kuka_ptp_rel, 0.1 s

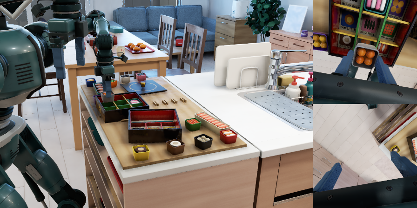R joints -21 135 47 96 -46 99 -143, 391 -273 359, 0 0 -100, 0 100 0, 110. L joints 117 67 -116 138 -83 82 99, 305 238 108, 0 1 -100, 51 -86 0, 48. Torso joints 374. Base. Camera 750 -1057 590, -17 92 -37, 98 18 0

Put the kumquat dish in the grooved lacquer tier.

L: PTP_REL {A1 -1.10, A2 -0.02, A3 -0.54, A4 0.05, A5 -1.43, A6 -0.77, A7 0.19}
L: GRIP(34.5)
